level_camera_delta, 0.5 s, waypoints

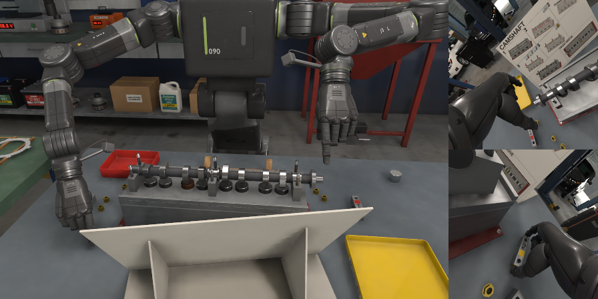R -346 565 592, 0 100 0, 40 0 -92, 51, tips 15 2 124, 15 90 126, 6 45 63, -10 42 56, -22 42 51. L 212 360 625, 0 100 0, 12 0 99, 64, tips 15 7 124, 15 -100 125, 6 -44 74, -10 -40 66, -22 -39 59. Base. Camera 582, -1 50 86, 100 2 0

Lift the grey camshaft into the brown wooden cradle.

R500458500500501500514t500491500i500509500m500499506r500499504l500499503 L500500500t500501500i500500500m500500500r500500500l500500500 B500500500
